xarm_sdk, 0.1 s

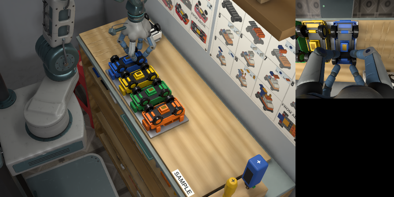R 459 172 110, -2 -4 -100, 65 76 -5, 48, tips 0 -32 157, 34 0 157, 0 35 157, -33 0 157. Base. Camera 51 -813 1135, 26 57 -78, 91 -42 0
arm.set_servo_cartesian([458.7, 172.0, 110.0, -177.3, 0.8, 139.8])
arm.set_gripper_position(254)
arm.move_thumb(0.0, -32.4, 156.6)
arm.move_index(34.3, 0.0, 156.9)
arm.move_middle(0.0, 34.6, 157.2)
arm.move_ring(-32.7, 0.0, 156.8)
base.move(0.0, 0.0, 0.0)

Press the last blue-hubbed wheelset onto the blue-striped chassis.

arm.set_servo_cartesian([458.7, 172.2, 101.8, -177.3, 0.8, 139.8])
arm.set_gripper_position(175)
arm.move_thumb(0.0, -29.7, 155.5)
arm.move_index(29.0, 0.0, 155.5)
arm.move_middle(0.0, 28.9, 155.5)
arm.move_ring(-28.6, 0.0, 155.5)
base.move(0.1, 0.0, 0.0)
